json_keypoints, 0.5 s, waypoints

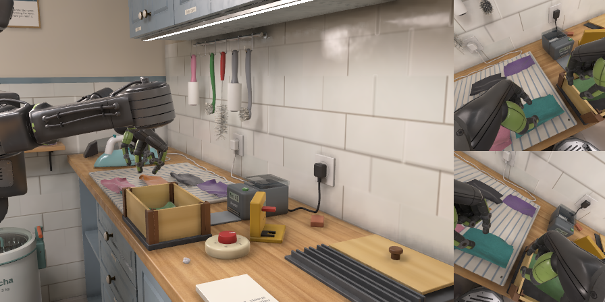R 435 -70 138, -14 22 -97, 97 -15 -17, 15, tips 15 26 124, 15 68 125, 7 43 74, -10 40 66, -22 39 60. L 451 54 138, -21 -32 -92, -97 15 17, 15, tips 15 -26 124, 15 -68 125, 6 -43 74, -10 -40 66, -21 -39 60. Base. Camera -85 -1236 406, 56 81 -17, 82 -57 -1
{"right": {"points": [452.2, -96.2, 253.7, 418.6, -67.7, 140.8, 452.2, -72.9, 134.7], "thumb": [15.1, 26.0, 124.4], "index": [15.5, 67.8, 125.5], "middle": [6.6, 43.4, 74.2], "ring": [-9.8, 40.3, 66.2], "little": [-21.7, 38.9, 59.7]}, "left": {"points": [476.6, 92.6, 248.6, 434.3, 56.6, 140.8, 468.1, 51.4, 134.9], "thumb": [15.2, -25.8, 124.1], "index": [15.4, -67.5, 125.4], "middle": [6.4, -43.4, 74.4], "ring": [-9.8, -40.2, 66.4], "little": [-21.1, -38.9, 59.9]}, "base": [0.0, 0.0, 0.000]}

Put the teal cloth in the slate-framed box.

{"right": {"points": [449.0, -30.5, 219.3, 403.3, -4.5, 110.0, 436.7, -9.7, 100.5], "thumb": [15.1, 25.4, 124.4], "index": [15.4, 67.9, 125.4], "middle": [6.5, 43.4, 74.3], "ring": [-9.8, 40.4, 66.2], "little": [-21.6, 38.8, 59.7]}, "left": {"points": [470.7, 156.8, 211.8, 418.0, 117.4, 110.0, 451.0, 112.3, 100.8], "thumb": [15.3, -25.5, 124.1], "index": [15.3, -68.1, 125.4], "ring": [-9.9, -40.3, 65.6], "little": [-20.9, -38.8, 59.9]}, "base": [-1.0, 0.4, 0.000]}
